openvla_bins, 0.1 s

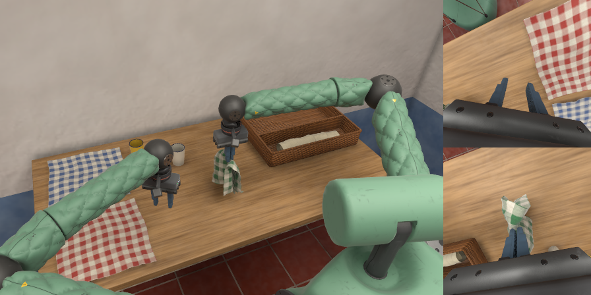R 27 37 1301, -3 78 63, -93 20 -30, 3. L -191 180 1192, -3 78 63, -98 -15 13, 39. Base. Camera 1019, 4 -78 -63

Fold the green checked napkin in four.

129 135 130 131 127 129 5 128 128 128 128 128 128 89 128 128 128
